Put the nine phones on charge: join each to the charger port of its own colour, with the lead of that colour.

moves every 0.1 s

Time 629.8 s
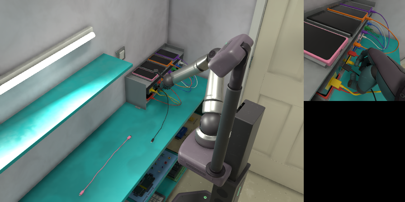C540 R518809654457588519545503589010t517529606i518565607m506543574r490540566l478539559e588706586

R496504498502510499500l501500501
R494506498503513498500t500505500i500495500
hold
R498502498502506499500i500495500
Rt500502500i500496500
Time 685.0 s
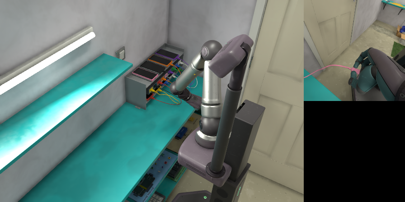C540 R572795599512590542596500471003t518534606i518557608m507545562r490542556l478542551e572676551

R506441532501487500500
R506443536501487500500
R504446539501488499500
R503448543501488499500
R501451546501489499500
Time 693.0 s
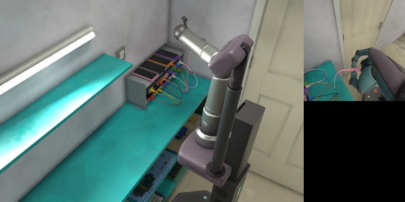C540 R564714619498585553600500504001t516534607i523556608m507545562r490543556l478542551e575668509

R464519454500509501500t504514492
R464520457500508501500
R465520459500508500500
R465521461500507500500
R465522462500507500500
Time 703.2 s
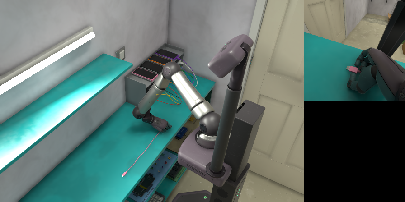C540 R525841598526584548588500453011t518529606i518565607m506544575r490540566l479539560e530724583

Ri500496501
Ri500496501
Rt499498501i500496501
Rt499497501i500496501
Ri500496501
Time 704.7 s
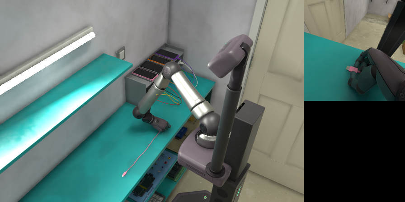C540 R525841598526584548588500453004t519533606i518559608m507544569r490540561l479540555e530724583

R501472499t500509495i503488493m500500497l500500498
R501479499t499504497i500492495m500500497r500501497l500501498
Rt499502498i496494496m500500497l500501498
Rt500502498
Rm500501498r500501499l500501499
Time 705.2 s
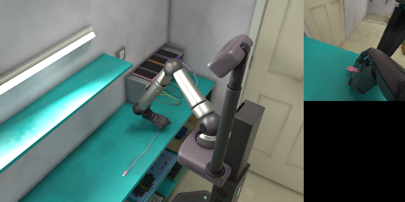C540 R525833598526584548588500453004t518533606i518559608m507544564r490541557l478541552e532718581

Rl500501499
hold
Rr499501499
hold
hold
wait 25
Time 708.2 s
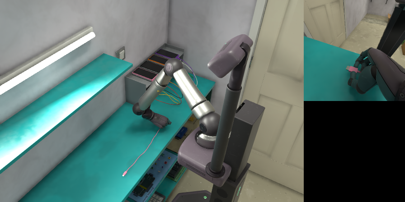C540 R525833598526584548588500453005t519533606i518559608m507545563r489542556l478542551e532718581

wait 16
R513488506500494500500
R525478513500489500500
R535468519500484500500
R539465521500483500500
R539465521500482500500
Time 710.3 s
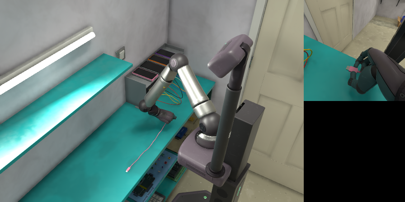C540 R533826603518584551594500466005t519533606i518559608m507545563r489542556l478542551e539708579

R539466522500482500500
R539468525500481500500
R539471530500480500500
R538475537500478500500e539472487
R537480542500477500500
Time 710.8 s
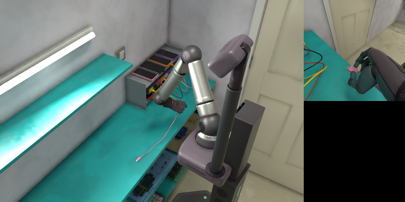C540 R548813614504584554600500492005t519533606i518559608m507545563r489542556l478542551e554693573

R535484546500476500500
R535486548500475500500t499504497i502492495r500501500
R534486549500475500500t499505497i502491495
R534486550500474500500t499507496i502489494
R534486550501474500500t499508495i502488493
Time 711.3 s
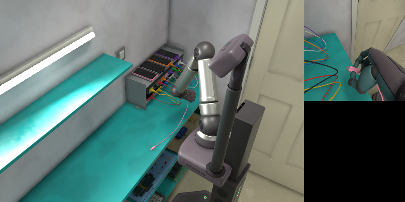C540 R561808633485584552597501526005t518533606i518559608m507545563r490543556l478542551e567687569

R531487550501474500500t500509494i503487492
R523490549501475500500t500510494
R512493548501475500500t500512493i500484491
R497499546500475500500t502513493i495486492e523512514
R483503545500474500500
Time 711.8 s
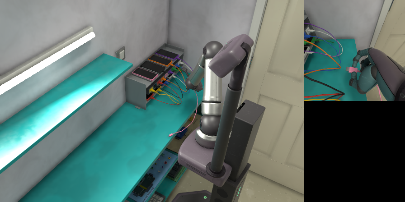C540 R568804652469584544581500558004t516533607i521559609m507545563r490543556l478542551e578687570

R472507544501474500500
R467508543501475500500
R465508541501478501500
R465506539501481501500
R466505535501487501500
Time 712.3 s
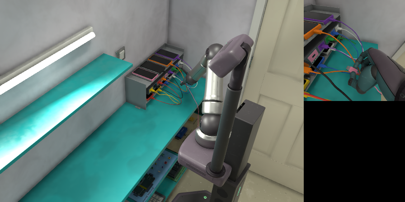C540 R556808669456584531558500581004t518532607i518558609m507545563r490543556l478542551e583696579

R467503531
R468502527t501515491i504484491
R469501525500500500500t500511494i502488494
R469501525t500507496i502491496r500500499
R471501524
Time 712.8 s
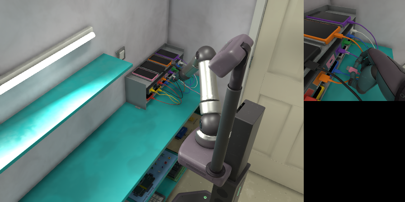C540 R544809681454584528553500585005t518532608i518558609m507545563r490543556l478542551e570702584

R478500517
R488499509
hold
hold
hold
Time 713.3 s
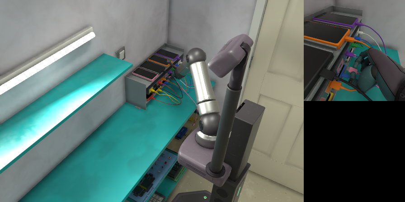C540 R538809686454584529553500585005t518532608i519558609m507545563r490543556l478542551e560705585

hold
hold
hold
hold
hold
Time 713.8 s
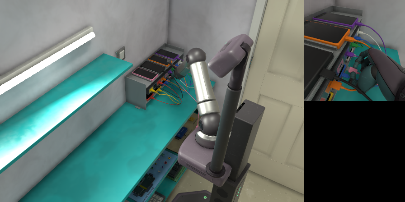C540 R538809686454584529553500585005t518532608i519558609m507545563r490543556l478542551e560705585

hold
hold
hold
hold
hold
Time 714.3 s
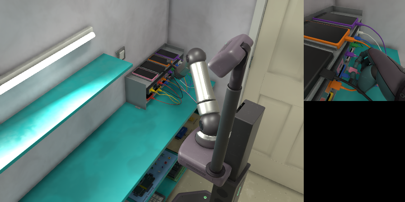C540 R538809686454584529553500585005t518532608i519558609m507545563r490543556l478542551e560705585

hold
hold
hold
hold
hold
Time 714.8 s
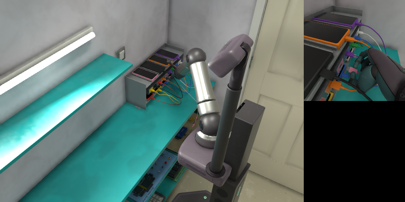C540 R538809686454584529553500585005t518532608i519558609m507545563r490543556l478542551e560705585

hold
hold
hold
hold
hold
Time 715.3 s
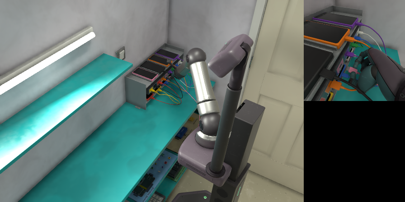C540 R538809686454584529553500585005t518532608i519558609m507545563r490543556l478542551e560705585

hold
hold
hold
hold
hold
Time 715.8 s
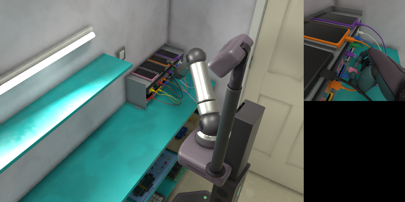C540 R538809686454584529553500585005t518532608i519558609m507545563r490543556l478542551e560705585

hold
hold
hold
R510491492
R520484485
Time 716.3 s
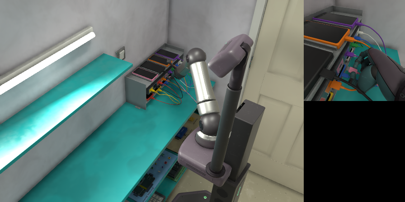C540 R539809686454584529553500585005t518532608i519558609m507545563r490543556l478542551e560705585

R529476480
R530471478
R527465479501498501500
R523459479500497501500
R519452480500496500500
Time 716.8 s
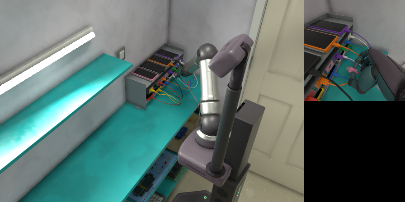C540 R549798678453584529552500585005t518532608i519558609m507545563r490543556l478542551e573693577

R514449480500495500500
R506451477500492500500
R500458472500489500500
R492469466500484500500
R486479461500480500500
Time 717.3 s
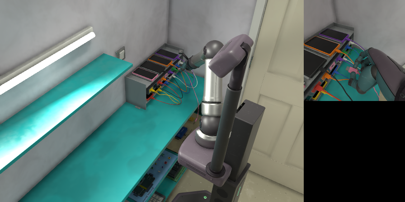C540 R551780668451584523542500591004t518532608i519558609m507545563r490543555l478542551e578682563

R479487458500476500500
R475491456500475500500t500509495i501490494
R473495455500474500500t501511494i502488493
R472498455500475500500t501512493i503487492
R472502455500475501500t501514492i503486491
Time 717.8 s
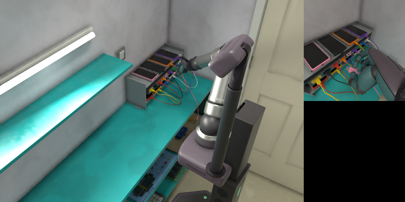C540 R541777650446584506510500599004t518532607i522557609m507545563r490543555l478542551e595680556

R471506455500476501500t501515492i499485491e529507497
R470512453500478501500t501509495i500492496
R469516452500480501500t501509496
R468522452500482500500t500500502i499501503m500499512r500497511l501497509
R468526453500483500500t500502502
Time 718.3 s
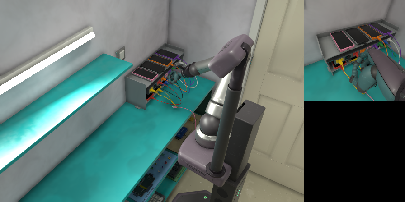C540 R529782632447584489480500598000t518539605i520550606m507544566r490542558l478540553e606684556

R472525459500485500500t500503501
R481517472t500501499i500498499r500500502
Rt500502498i500497498m500500498r500501498l500501498
Rm500500497r500500497
Rm500500497r500500497l501500497
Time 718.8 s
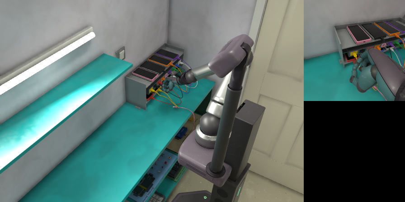C540 R522788621448584483468500595000t517539606i519551607m507544572r490540564l478539558e610689561

R500500499m500500497r500500497l501500498
Rm500500497l500501498
Rr500501498
hold
hold
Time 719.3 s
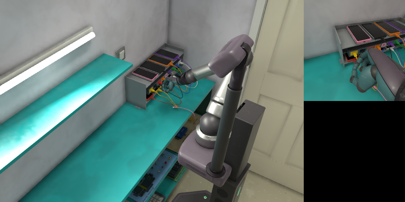C540 R522789621448584482468500595000t517539606i519551607m507544569r490541561l478540555e610689561

hold
hold
hold
hold
hold
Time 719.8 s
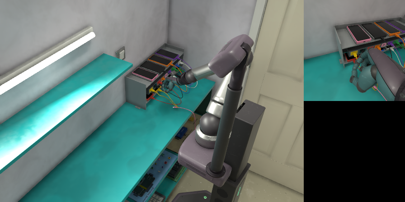C540 R522789621448584482468500595000t517539606i519551607m507544569r490541561l478540555e610689561

Rt501502499
Ri501499499
hold
Rt500501499
hold
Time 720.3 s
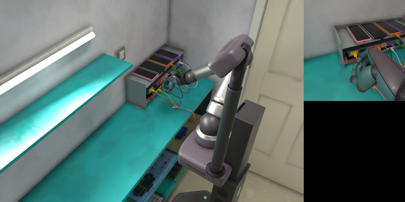C540 R522789621448584482468500595000t518539606i520551607m507544569r490541561l478540555e610689561

Rm500500499
Rt500502499
hold
hold
hold
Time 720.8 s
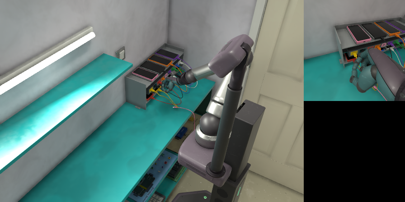C540 R522789621448584482468500595000t517539606i520551607m507544568r490541561l478540555e610689561

hold
Ri500498499
hold
hold
hold
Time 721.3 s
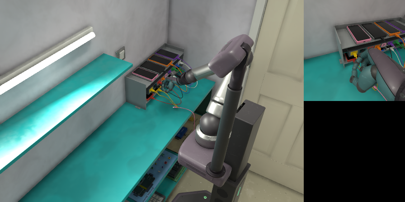C540 R522789621448584482468500595000t517539606i520551607m507544568r490541561l478540555e610689561

hold
hold
hold
hold
hold
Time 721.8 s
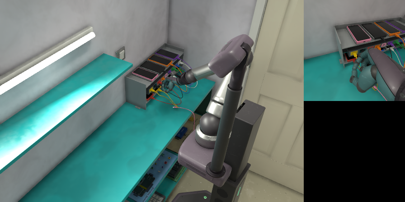C540 R522789621448584482468500595000t517539606i520551607m507544568r490541561l478540555e610689561

hold
hold
hold
hold
hold
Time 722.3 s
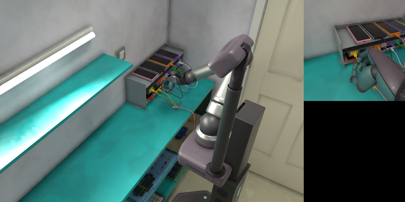C540 R522789621448584482468500595000t517539606i520551607m507544568r490541561l478540555e610689561

hold
hold
hold
hold
hold
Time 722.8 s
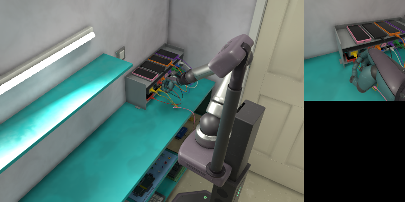C540 R522789621448584482468500595000t517539606i520551607m507544568r490541561l478540555e610689561

hold
R519507501501506496500
R537515504503512492500t501500500i500501500m500500501
R553522506503517488500t500494502i499508501m500500504r500500502l501499502
R557525507503519487500t500490501i499514501m499500506l501498503
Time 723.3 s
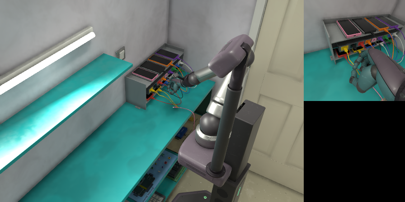C540 R533793623454588490480500598000t518536607i519556608m507544571r490541562l479540556e611688559

R555528508502520486500t500489501i498513500r500500502l500499504
R551532509502520487500t500494501i498507500r500500502l500500502
R544535509501519490500t500498500m500500501r500500502l500500501
R537538510500518494500t500500499r500500502
R530540511500517498500l500500501e521533527
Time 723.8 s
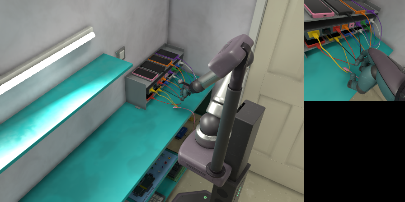C540 R552807627465594502506500600011t518528607i517566608m506544574r490541565l479539559e611689560

R526542512500517499500r500499501e524540530
R523543512500517500500e523543531
R520541512500516499500e518542529
R514530508500512500500e512531521
Re506518511
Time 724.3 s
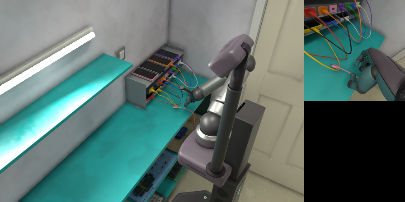C540 R560822632467594509527500596011t518528606i517566608m506544574r490540566l478539560e619705572

hold
hold
hold
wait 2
R497509501500501500500
R495518504500502500500
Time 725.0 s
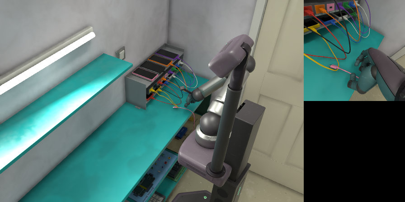C540 R560823632467594510528500596011t518528606i517566608m506544574r490540566l478539560e620707573

R493526506500504500500
R493528507500504499500
R494526506
R495523503500502500500e501527515
R498520501e504525511
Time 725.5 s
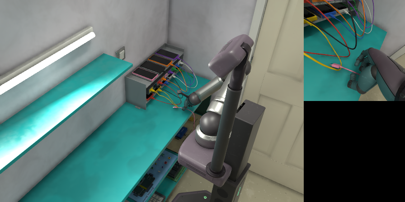C540 R558834635468594511532500595011t518528606i517566608m506544574r490540566l478539560e619717581

R499517499e505522508
R500512500
hold
hold
hold
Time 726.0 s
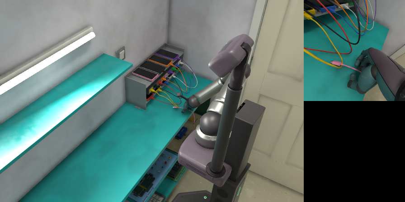C540 R558839635467594511533501595011t518528606i517566608m506544574r490540566l478539560e620723583

Rt500505500i501495500
hold
Ri501495500
Ri500495500
Rt500501500i500495500
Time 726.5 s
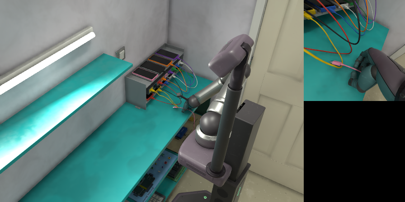C540 R558839635467594511533500595003t518534606i518559608m506544574r490540566l478539560e620723583

Rt500502500i500495500
Rt500503500i501495500
Rt500503500i501494499
Rt500503500i501494499
Rt500503500i501495499
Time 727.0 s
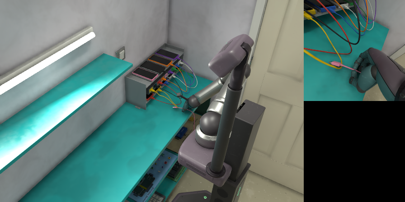C540 R558839635467594511533500595000t518537607i519552609m506544574r490540566l478539560e620723583

Rt500503500i501495498
Rt500502500i500498499
Rt500506497i500494496m500500499r500500499l501500499
Rt501511493i502489492m500500497r500500497l501500497
Rt502515490i504486489
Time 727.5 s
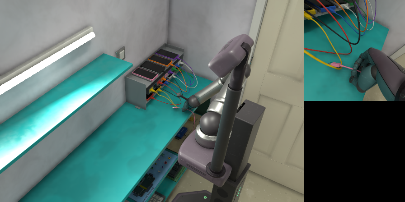C540 R558839635467594511533500595000t518539606i519550607m506544572r490540564l479539558e620723583

Ri503487490m500500497r500500497l501500497
R500498499t501513492i503487491m500500497r500500497l501500497
R500493499m500500497
R499488500m500500497r500500497l500500498
R499483500m500500497l500500498
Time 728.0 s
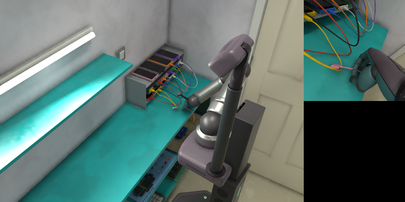C540 R558837635467594511533500595000t518539605i520550607m506544568r490540560l479539554e620721582

R499481500m500500497r500501497l500501498
R500480500m500500497l500501498
R500479500m500500497
R501476499m500501498r499501499l500501499e496478488
R502473497
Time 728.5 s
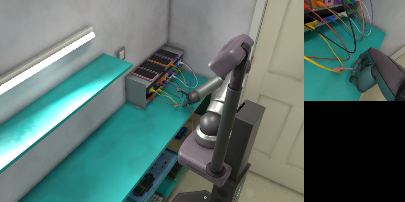C540 R557828635467594511533500595000t518539605i520550607m506544563r490541557l479541552e618713579

R503471496m500501499r500501499l500501499
R504471495r500502499l500501499
R503479496
hold
hold
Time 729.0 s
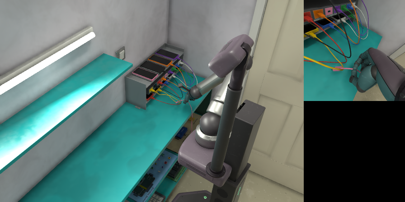C540 R559820634467594511533500595000t518539605i520550607m506545563r490543556l478542551e616704573

hold
hold
hold
hold
hold
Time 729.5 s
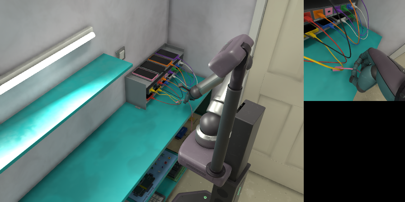C540 R559820634467594511533500595000t518539605i520550607m506545563r490543556l478542551e616703573

hold
hold
hold
hold
hold
R500499500500507500500
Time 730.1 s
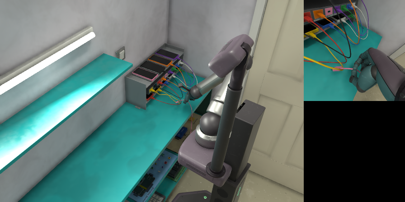C540 R559820634467594511533500594000t518539605i520550607m506545563r490543556l478542551e616703573

R500499501500515500500e490502508
R500499501500521500500
R500500501500523499500
R500499500500523499500
R501499500500522499500
